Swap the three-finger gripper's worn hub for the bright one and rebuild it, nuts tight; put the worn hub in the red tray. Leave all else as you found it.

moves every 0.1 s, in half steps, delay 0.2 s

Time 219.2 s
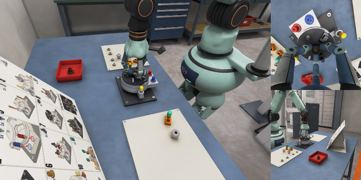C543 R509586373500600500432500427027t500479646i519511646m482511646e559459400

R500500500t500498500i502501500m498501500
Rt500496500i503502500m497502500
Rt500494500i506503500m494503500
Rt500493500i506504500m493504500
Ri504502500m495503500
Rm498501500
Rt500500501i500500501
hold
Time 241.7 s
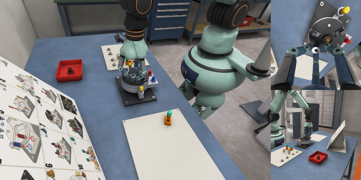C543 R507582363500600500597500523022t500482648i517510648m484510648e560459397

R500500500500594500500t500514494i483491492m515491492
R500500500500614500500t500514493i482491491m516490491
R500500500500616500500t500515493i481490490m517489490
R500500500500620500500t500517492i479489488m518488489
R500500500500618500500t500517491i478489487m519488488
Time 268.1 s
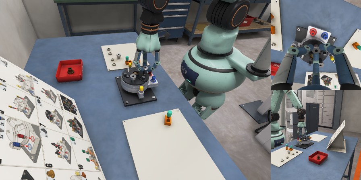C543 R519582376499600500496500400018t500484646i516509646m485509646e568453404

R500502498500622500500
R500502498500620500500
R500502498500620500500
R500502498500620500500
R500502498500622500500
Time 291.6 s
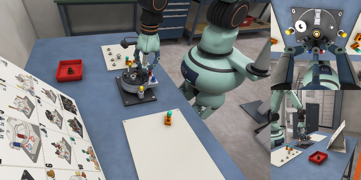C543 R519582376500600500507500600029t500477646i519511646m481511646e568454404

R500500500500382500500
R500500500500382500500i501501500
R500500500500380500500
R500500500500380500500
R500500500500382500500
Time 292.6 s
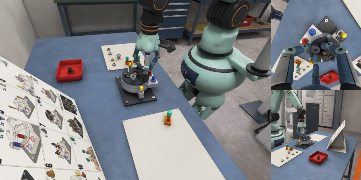C543 R519582376499600500417499445032t500476647i521512646m480511646e568453404

R500500500502382500500
R500500500500382500500
R500500500500382500500
R500500500500380500500
R500500500500380500500
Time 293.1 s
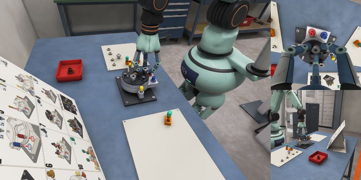C543 R519582376500600500512500401032t500476647i521512646m480511646e568453404

R500500500500380500500
R500500500502380500500
R500500500502382500500
R500500500500390500500
R500500500500430500500
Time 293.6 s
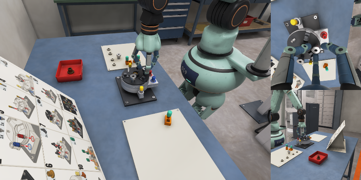C543 R519582376500600500595500468032t500476647i521512646m480511646e568454404

R500500500500474500500
hold
hold
hold
hold
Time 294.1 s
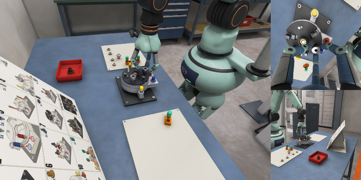C543 R519582376500600500598500520032t500476647i521512646m480511646e568454404

hold
R500502500
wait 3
R500500500500502500500t500505500i496498500m504498500
hold
R500500500500502500500t500505500i496498500m504498500
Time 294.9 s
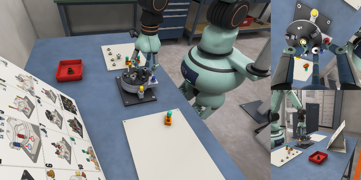C543 R519583376500600500598500520032t500476647i521512646m480511646e568454404

R500500500500504500500t500505500i496497500m504498500
R500500500500504500500t500501500i496498500m504498500
R500500500500512500500t500502499i499499499m501499499
R500500500500552500500t500507497i492495496m508495496
R500500500500594500500t500514493i485491491m516491491
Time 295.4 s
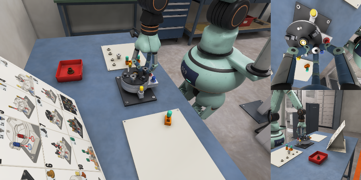C543 R519583376500600500599500516022t500481647i517510647m483510647e568454404

R500500500500614500500t500517491i480489488m520488488
R500500500500618500500i480490488
R500500500500620500500i480491489m518488489
R500498500500620500500m517487489
R502498500500618500500
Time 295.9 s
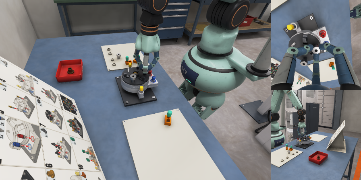C543 R519583376500600500573500432019t500483646i516508646m486510646e568454404

R500498500500618500500
R500498498500618500500
R500498498500618500500
R500500500500618500500
R500500500500618500500
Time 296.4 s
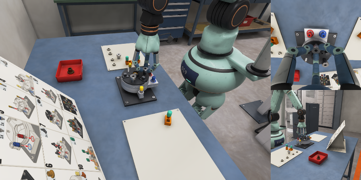C543 R519583376500600500471500404019t500483646i516508646m485509646e568454404

R500498498500618500500i480492489
R500498498500620500500
R498498500500618502500
R498498500500618502500
R498498500500616500500
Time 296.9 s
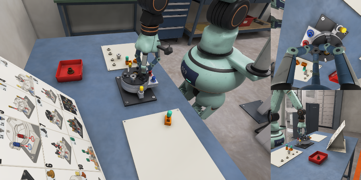C543 R519583376500600500401500484018t500483646i515509646m485508646e567454403

R498498500498618500500
R500498500500620500500
R500498500500620500500
R500498500500618500500
R500498500500620502500
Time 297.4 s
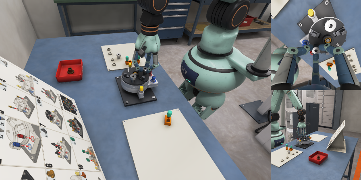C543 R519583376500600500441500581018t500483646i515509646m485508646e567454403

R500498500500620502500
R500498500500610500500
R498498500500570500500m517486488
hold
R500498502500504500500t500515493i479496489m515483488
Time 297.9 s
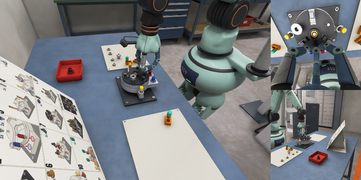C543 R519583376500600500540500592019t500483646i516506646m487511646e568454404

hold
Rt500511495i483497493m512487492
Rt500504498i494499498m504495498
Rt500499500i501500500m499501500
Rt500497500i503502500m497502500
Rt500496500i504503500m496502500
Rt500494500i504505500m494501500
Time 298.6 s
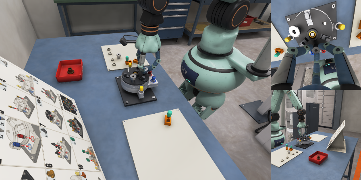C543 R519583376500600500544500590021t500482646i518506646m486512646e568454404

hold
Ri501503500m496500500
hold
R500498500m499499500
R500496500i500501500
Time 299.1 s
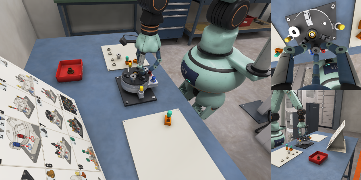C543 R519583376500600500544500590034t500475647i522511646m479513646e568454404

R500486500500490500500
R500476502500476500500
R494466511500446500500
R486462524500418500500
R471476550500404500500
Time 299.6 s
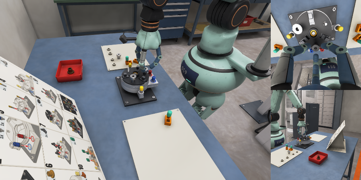C543 R519579377500600500532500595034t500475647i522512646m479512646e570453405

R459494572500402500500
R453508585502402500500
R450516591502400500500
R450518591502402500500
R450516591502402500500
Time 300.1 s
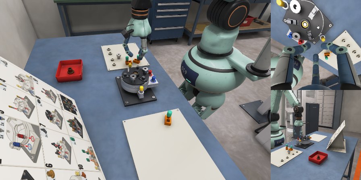C543 R509576394500600500446500584034t500475647i522512646m479512646e569452410

R452516589502402500500
R450518589500402500500
R450520591500400502500
R450522591502400502500
R458530576502408502500
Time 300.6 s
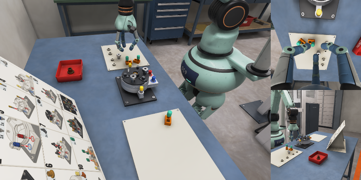C543 R495580418500600499400501507034t500475647i522512646m479512646e558457417

R467538559502418500500
R479542537502450500500
R491540517502482500500
R497524504
R500506500502500502500
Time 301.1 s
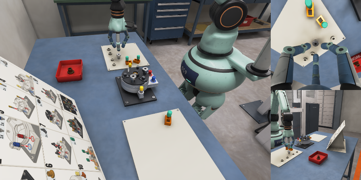C543 R486590435501600499417500444034t500475647i522512646m479512646e546464425

hold
hold
hold
R500516500
R500532500
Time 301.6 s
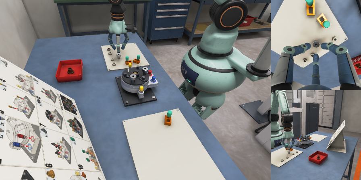C543 R486592435500600500418500443034t500475647i522512646m479512646e545466425

R500532500
R498524500
R500522500
R500520500
hold
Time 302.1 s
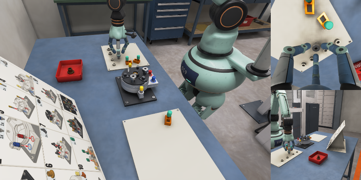C543 R486598435500600500418500443034t500475647i522512646m479512646e541469425

hold
R500500500
hold
Rt500505500i496498500m504498500
hold
Rt500505500m504498500
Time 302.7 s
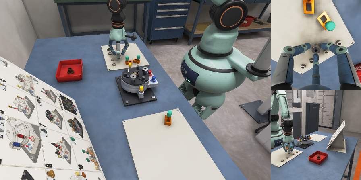C543 R486600435500600500417500443034t500475647i522512646m479512646e540470426

Rt500505500i496498500m504498500
Rt500505500i496498500m504498500
Rt500503500m504498500
Rt500503498i497498498m504498498
Rt500509495i489493494m511493494
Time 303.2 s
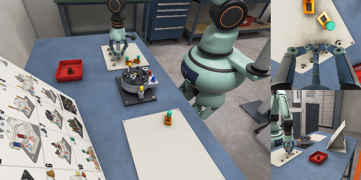C543 R486600435500600500417500444022t500482647i517510647m483510647e540470426

R500498498500496500500t500515492i482489489m518489489
R500488498500476500500t500516492i480488488m519489488
R501474496500452500500
R505460481500424500500
R511452459500402500500i481490489
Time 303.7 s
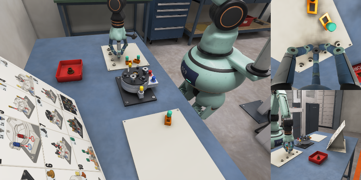C543 R486599434500600500425500434019t500483646i516509646m486509646e540470425

R518452434500392498500m517488490
R523454417500392498500
R526456407500394500500
R525454403500392500500
R527456403500392498500
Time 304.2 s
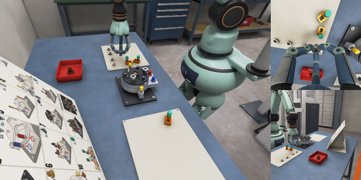C543 R490586419500600500508500400019t500483646i516508646m486509646e549462419

R525458403498392498500
R527458403498392500500
R525462405498392500500
R523480415498392498500
R518502432498402498500i480491489m517488489
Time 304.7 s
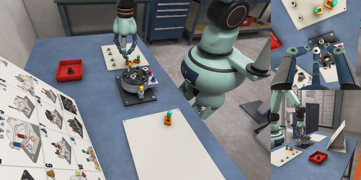C543 R498575392499600501589501455019t500483646i516508646m486509646e561456410

R509522461498440500500
R502528486
R500518500
hold
R502500500500500500500
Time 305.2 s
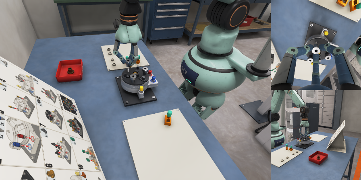C543 R501577380500600500599500510019t500483646i516509646m485508646e561456405

hold
R500500500
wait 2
R498506500
R498514500
R498516500
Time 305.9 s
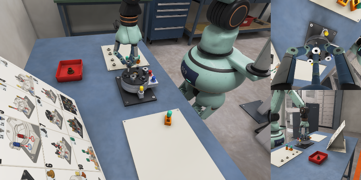C543 R501578380500600500599500510019t500483646i516509646m485508646e561457405

R500514502
R500512502
R500512500t500513494i484491491m515490491
R500508500t500510495i487493493m512492493
hold
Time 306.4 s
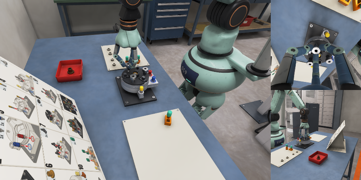C543 R501581380500600500599500510019t500483646i515509646m485508646e559458404

Rt500511495i486491492m514491492
Rt500513494i484490491m517489490
R498502500500508500500t500515493i482489489m519488489
R498502500500550500500
R500502502500594500500t500514493
R500502502500616500500
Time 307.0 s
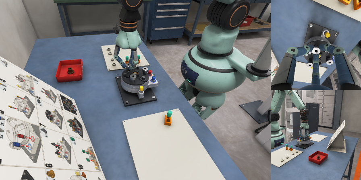C543 R501582380500600500600500508019t500484646i515509646m485509646e558458404

R500502502500620500500
R500502502500620500500
R500502500500622500500
R500502500500622500500
R500502500500620500500
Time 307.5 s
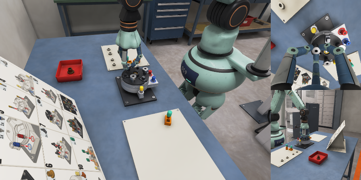C543 R501582380500600500561500420019t500484646i516509646m485509646e558458404

R502502500500620500500
R502502500500620500500i480491489m517487489
R500502500500620500500
R500502498500620500500
R500502498500620500500
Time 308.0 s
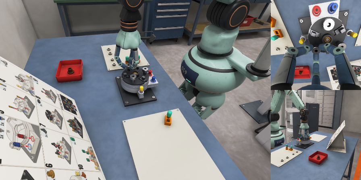C543 R501582381499600500454500411018t500483646i516508646m486509646e558458404

R500502498498620500500
R500502498498622500500
R500502498500620500500
R498502498500620500500
R498502498500622500500
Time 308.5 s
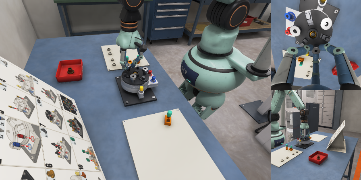C543 R502582380500600500400500503018t500483646i515509645m485508646e558458404

R498502498500622500500
R498502498500620500500
R498502500500618500500
R498502500500622502500
R498502500500622502500
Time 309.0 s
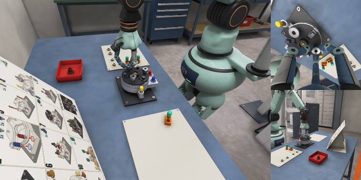C543 R501582380500600500458500591019t500483646i515509645m485508646e558459403

R498502500500612500500
R498502500500572500500
Ri482490490m518489489
R498502500500504500500
hold
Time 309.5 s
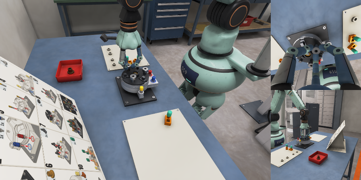C543 R501582380500600500552500586019t500483646i515509645m485508646e558458403

Rt500511495i486492493m514491492
Rt500504499i495497498m505497498
R498502500500498500500t500499500i501500500m499500500
R498502500500496500500t500497500i503502500m498501500
R498502500500488500500t500496500i503502500m497501500
R500502500500450500500
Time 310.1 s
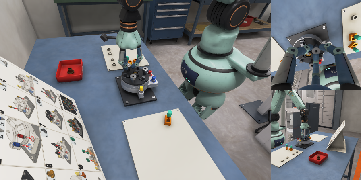C543 R501582380500600500552500585022t500482646i516510646m483510646e558459403

R500500500500406500500t500498500m499501500
R500498500500386500500
R500498500500382500500t500499500i501500500m499501500
R500498500500382500500t500498500
R502498500500384500500i501500500
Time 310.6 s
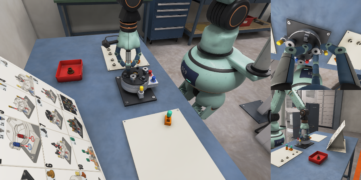C543 R501582380500600500484500599028t500479646i519512646m481511646e558459403

R502498500500382500500m499501500
R500498500500382500500i501501500
R500500500500380500500
R500500502500382500500
R500500502500382498500t500499500
